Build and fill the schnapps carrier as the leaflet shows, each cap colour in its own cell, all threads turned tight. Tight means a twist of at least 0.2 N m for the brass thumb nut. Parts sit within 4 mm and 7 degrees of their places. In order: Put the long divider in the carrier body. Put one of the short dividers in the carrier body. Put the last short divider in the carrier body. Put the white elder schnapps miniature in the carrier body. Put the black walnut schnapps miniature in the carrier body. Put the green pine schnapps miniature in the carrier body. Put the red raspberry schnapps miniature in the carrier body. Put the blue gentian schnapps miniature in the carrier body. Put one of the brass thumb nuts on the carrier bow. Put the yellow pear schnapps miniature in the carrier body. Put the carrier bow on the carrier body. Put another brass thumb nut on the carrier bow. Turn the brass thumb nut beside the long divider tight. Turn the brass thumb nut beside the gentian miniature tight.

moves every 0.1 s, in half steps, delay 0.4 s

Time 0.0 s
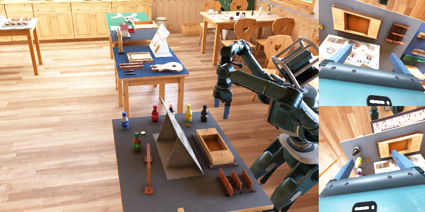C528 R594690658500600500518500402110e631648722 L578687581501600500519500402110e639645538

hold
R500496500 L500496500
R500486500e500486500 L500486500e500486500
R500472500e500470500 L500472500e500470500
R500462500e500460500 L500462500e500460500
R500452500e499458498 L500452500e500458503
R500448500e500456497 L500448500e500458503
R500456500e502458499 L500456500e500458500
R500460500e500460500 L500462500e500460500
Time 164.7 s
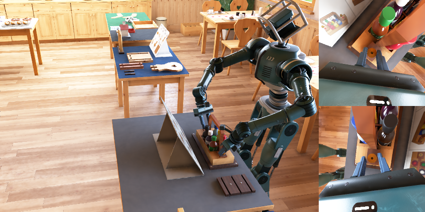C528 R574747638525588460413502450035e595679724 L585746579470588536577500564026e670667562

L499500498500522500500
L499500498498516501500
L499500498498512501500
L499500498500510500500
L499500498500510500500
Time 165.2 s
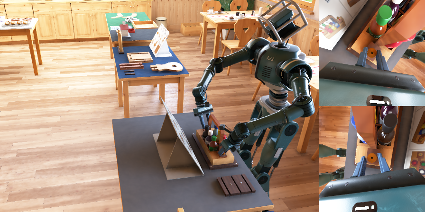C528 R574747638525588460413502450035e595679724 L585746579473588539582500557026e669667563

L499500498500512500500
L499500498498520501500
L497500500498528501500
L497500500500530500500
L497500500500530500500
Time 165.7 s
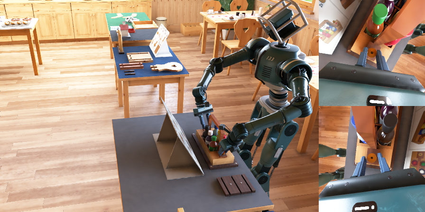C528 R574747638525588460413502450035e595679724 L585746579478588542588499547026e666668563

L498500497500530503500
L496500498500530503500
L498500497500532500500
L499500498500532500500
L499500498498526501500e474496512
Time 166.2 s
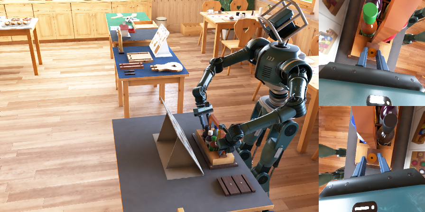C528 R574747638525588460413502450035e595679724 L585746579489588546597499525025e661670565

L500500500500490500500
hold
hold
hold
hold
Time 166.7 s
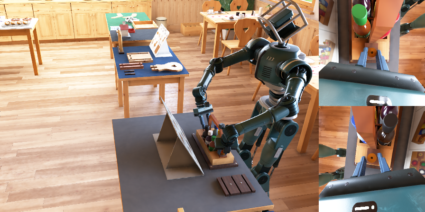C528 R574747638525588460413502450035e595679724 L585746579500588548600500501025e654671569

R500500500500500500466
hold
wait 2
R500500500500506500500
R500500500500518500500
R500500500500528500500
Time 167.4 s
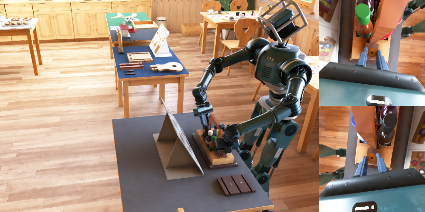C528 R574747638525588460413502450027e595679724 L585746579497588548600500508024e656670568

R500500500500530500500
R502500499499530498500
R500502500499530498500
R500502500502530499500
R501502502502530499500
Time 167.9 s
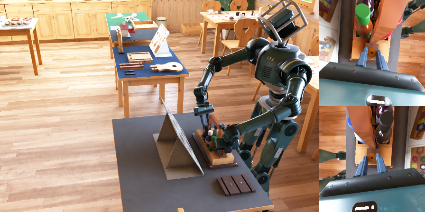C528 R574747638521588458409502459025e594678727 L585746579497588548600500508024e656670568

R501502502502530499500
R501502502502530499500
R501502502502530499500
R501502502502530499500
R501504502502530499500
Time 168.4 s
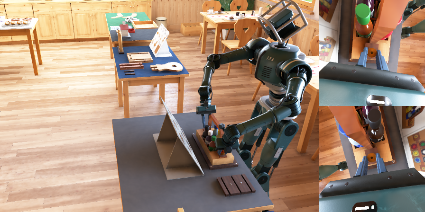C528 R573746638506588453401501489025e592675732 L585746579497588548600500508024e656670568

R501504502502530499500
R501504502502530499500
R501504502502530499500
R500504503502530499500
R500504503502532499500
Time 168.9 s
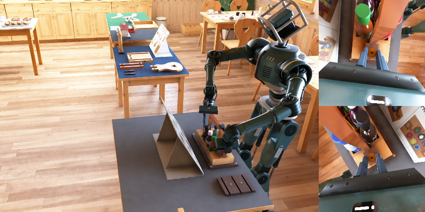C528 R573746638492588453402501518025e591669732 L585746579496588548600500508024e656670568

R500504503502526499500
hold
R500504503502504499500
hold
hold
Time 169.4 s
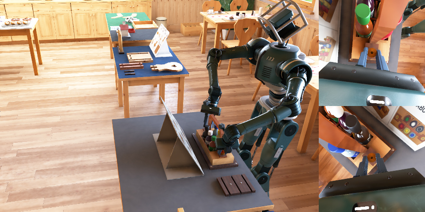C528 R573746638481588456410501543025e592665729 L585746579497588548600500508024e656670568

R500500500500500500500
hold
hold
hold
R500500500500500500510
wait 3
